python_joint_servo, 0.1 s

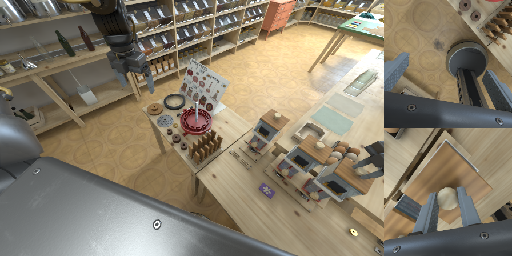R joints 107 60 -118 96 -76 7 13, 487 -487 341, 0 0 -100, -93 -36 0, 28. L joints 137 45 -129 112 -75 28 150, 471 362 508, 0 0 -100, 0 -100 0, 110. Torso joints 925. Base. Camera 120 25 832, 57 20 -80, 33 -94 0
right.servo_j([1.871, 1.054, -2.064, 1.678, -1.328, 0.122, 0.232])
right.gripper.move(0.028)
left.servo_j([2.383, 0.783, -2.250, 1.959, -1.314, 0.483, 2.617])
left.gripper.move(0.110)
torso.move(0.925)
base.move(0.000, 0.000, 0.000)

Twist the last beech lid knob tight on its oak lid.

right.servo_j([1.890, 1.052, -2.095, 1.685, -1.308, 0.126, 0.697])
right.gripper.move(0.020)
left.servo_j([2.383, 0.783, -2.250, 1.958, -1.314, 0.483, 2.616])
